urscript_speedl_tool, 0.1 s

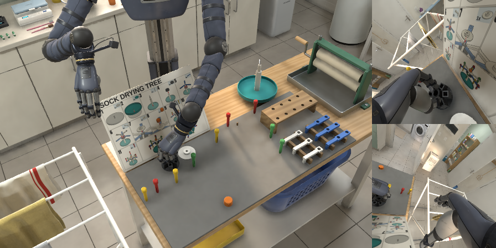R -344 790 908, 0 100 0, 12 0 -99, 96, tips 15 -12 123, 21 106 124, 4 106 125, -13 107 122, -28 104 102. L -119 1064 883, 0 100 0, 82 0 57, 18, tips 15 -30 124, 24 -63 125, 6 -63 125, -10 -40 64, -21 -39 58. Base. Camera 1984, -4 71 71, 100 5 0

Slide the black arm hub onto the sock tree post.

speedl(in_tool([0.000, 0.000, 0.000, 0.00, 0.00, 0.00]), a=5) # right
rq_move(0) # right
set_thumb([0.000, 0.000, 0.000]) # right
set_index([0.000, 0.000, 0.000]) # right
set_middle([0.000, 0.000, 0.000]) # right
set_ring([0.000, 0.000, 0.000]) # right
set_little([0.000, 0.000, 0.000]) # right
speedl(in_tool([0.019, 0.150, -0.173, 0.00, 0.00, 0.00]), a=5) # left
rq_move(248) # left
set_thumb([0.000, 0.000, 0.000]) # left
set_index([0.000, 0.000, 0.000]) # left
set_middle([0.000, 0.000, 0.000]) # left
set_ring([-0.003, 0.001, -0.017]) # left
set_little([0.005, -0.005, -0.012]) # left
set_base([0.000, 0.000, 0.00])
